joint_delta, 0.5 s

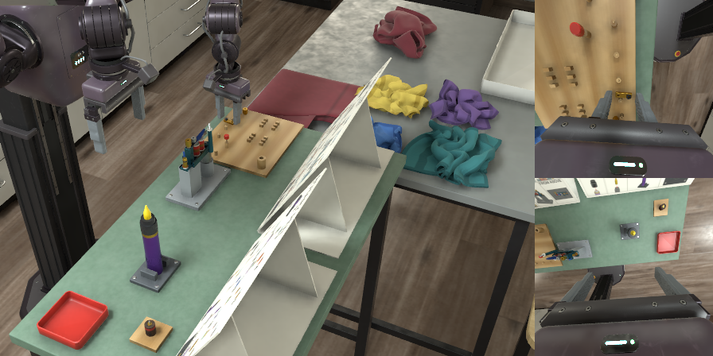R joints 163 36 -146 101 -84 51 128, 442 -288 328, 0 0 -100, 0 -100 0, 110. L joints 116 52 -128 125 -67 3 61, 380 219 31, -1 0 -100, -99 12 1, 42. Torso joints 752. Base. Camera 1134 -1083 1047, -34 69 -63, 90 44 0

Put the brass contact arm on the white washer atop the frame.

L479500509493500487496484 B500500500
